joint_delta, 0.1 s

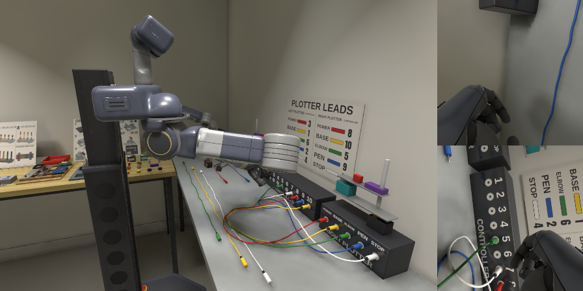R joints 27 84 -112 120 12 -88 61, 475 -89 101, 49 -44 -75, 80 57 19, 10, tips 17 29 107, 17 65 108, 6 43 74, -10 41 66, -21 39 60. L joints 86 99 -111 96 50 -40 5, 470 553 101, 3 67 -74, -96 24 18, 10, tips 18 -29 107, 17 -65 108, 7 -44 74, -10 -40 66, -22 -39 59. Torso joints 525. Base. Camera 41 -814 486, 29 92 -27, 95 -30 -1

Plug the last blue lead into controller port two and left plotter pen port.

R394471554432557390507501t500500500i500500500m500500500r500500500l500500500 L513490491427519549481501t500500500i500499500m500500500r500500500l500500500 B500500500
